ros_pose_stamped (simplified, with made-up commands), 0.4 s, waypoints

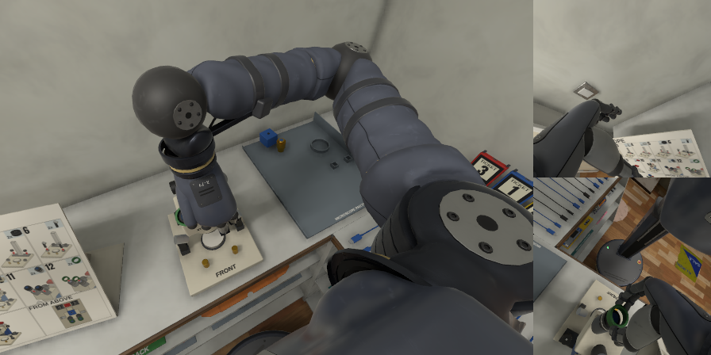R 351 -140 277, 50 -16 -85, -83 20 -53, 29, tips 15 24 124, 24 69 126, 6 68 125, -10 43 56, -22 41 51. L 550 200 443, 0 0 -100, -100 0 0, 96, tips 15 12 123, 21 -106 124, 4 -106 125, -13 -107 122, -28 -104 102. Base. Head -40 50. Camera 109 -49 644, 49 -41 -77, -64 -76 0
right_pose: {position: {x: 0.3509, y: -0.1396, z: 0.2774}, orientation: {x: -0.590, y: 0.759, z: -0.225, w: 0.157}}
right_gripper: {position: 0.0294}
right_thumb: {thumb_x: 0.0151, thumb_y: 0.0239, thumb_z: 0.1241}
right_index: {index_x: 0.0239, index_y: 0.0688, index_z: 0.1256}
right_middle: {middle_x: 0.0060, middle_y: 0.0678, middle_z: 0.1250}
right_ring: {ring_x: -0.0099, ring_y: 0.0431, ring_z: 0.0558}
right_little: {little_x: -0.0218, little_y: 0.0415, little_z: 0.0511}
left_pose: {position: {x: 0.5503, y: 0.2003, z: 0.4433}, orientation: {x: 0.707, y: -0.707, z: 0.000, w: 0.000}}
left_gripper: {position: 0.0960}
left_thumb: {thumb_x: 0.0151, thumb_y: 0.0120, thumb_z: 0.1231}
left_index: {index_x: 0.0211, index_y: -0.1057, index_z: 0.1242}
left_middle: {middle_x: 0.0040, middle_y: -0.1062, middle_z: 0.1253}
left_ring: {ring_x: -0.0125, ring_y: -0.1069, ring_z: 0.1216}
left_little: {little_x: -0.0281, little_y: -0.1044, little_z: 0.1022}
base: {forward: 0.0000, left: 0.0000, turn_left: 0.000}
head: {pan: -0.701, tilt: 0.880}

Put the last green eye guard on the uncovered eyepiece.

right_pose: {position: {x: 0.3552, y: -0.1407, z: 0.2694}, orientation: {x: -0.585, y: 0.763, z: -0.227, w: 0.155}}
right_gripper: {position: 0.0148}
right_thumb: {thumb_x: 0.0180, thumb_y: 0.0519, thumb_z: 0.1151}
right_index: {index_x: 0.0218, index_y: 0.0533, index_z: 0.1213}
right_middle: {middle_x: 0.0057, middle_y: 0.0552, middle_z: 0.1205}
right_ring: {ring_x: -0.0100, ring_y: 0.0425, ring_z: 0.0559}
right_little: {little_x: -0.0211, little_y: 0.0406, little_z: 0.0519}
left_pose: {position: {x: 0.5502, y: 0.2001, z: 0.4434}, orientation: {x: 0.707, y: -0.707, z: 0.000, w: 0.000}}
head: {pan: -0.700, tilt: 0.877}
